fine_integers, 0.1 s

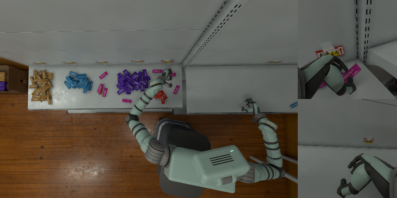R 469 -302 125, 16 60 -79, 96 -27 0, 22, tips 13 15 90, 13 63 92, 5 36 62. L 592 204 44, 12 -60 -79, -98 -20 0, 12, tips 14 -22 91, 14 -55 92, 5 -38 52. Base. Camera 337 311 1174, 4 2 -100, 19 -98 -1
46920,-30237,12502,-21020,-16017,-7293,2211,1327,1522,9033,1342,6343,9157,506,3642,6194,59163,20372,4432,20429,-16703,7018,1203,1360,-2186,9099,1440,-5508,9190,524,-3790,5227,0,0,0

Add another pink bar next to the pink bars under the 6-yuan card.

46858,-30258,12543,-21020,-16048,-7287,2221,1320,1502,9039,1276,6322,9110,507,3643,6205,59119,20356,4430,20426,-16684,7031,0,1274,-2682,8865,1549,-4836,8877,524,-3792,5219,293,-3630,-14
